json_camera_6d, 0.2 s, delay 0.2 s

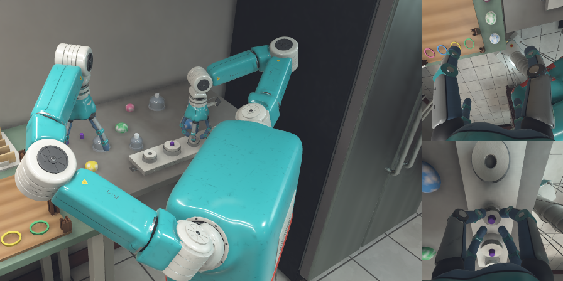R -57 -21 1726, -9 82 57, -13 55 -82, 34, tips 0 -24 123, 24 0 123, 0 24 123, -24 0 123. L -324 -4 1224, -9 82 57, 33 -51 79, 126, tips 0 73 123, 73 0 123, 0 -73 123, -73 0 123. Base. Camera 1023, 10 -82 -57
{"right": {"position": [-0.057, -0.021, 1.726], "rotation": [0.987, 0.152, -0.055, -0.131, 0.555, -0.822], "gripper": 0.034, "thumb": [0.000, -0.024, 0.123], "index": [0.024, 0.000, 0.123], "middle": [0.000, 0.024, 0.123], "ring": [-0.024, 0.000, 0.123]}, "left": {"position": [-0.324, -0.004, 1.224], "rotation": [-0.939, -0.263, 0.224, 0.332, -0.511, 0.793], "gripper": 0.126, "thumb": [0.000, 0.073, 0.123], "index": [0.073, 0.000, 0.123], "middle": [0.000, -0.073, 0.123], "ring": [-0.073, 0.000, 0.123]}, "base": [0.000, 0.000, 0.000]}

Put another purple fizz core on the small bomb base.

{"right": {"position": [-0.099, -0.049, 1.699], "rotation": [0.987, 0.152, -0.054, -0.131, 0.555, -0.822], "gripper": 0.034, "thumb": [0.000, -0.023, 0.123], "index": [0.024, 0.000, 0.123], "middle": [0.000, 0.024, 0.123], "ring": [-0.024, 0.000, 0.123]}, "left": {"position": [-0.323, -0.004, 1.224], "rotation": [-0.939, -0.263, 0.223, 0.332, -0.511, 0.793], "gripper": 0.126, "thumb": [0.000, 0.073, 0.123], "index": [0.073, 0.000, 0.123], "middle": [0.000, -0.073, 0.123], "ring": [-0.073, 0.000, 0.123]}, "base": [0.000, 0.000, 0.000]}
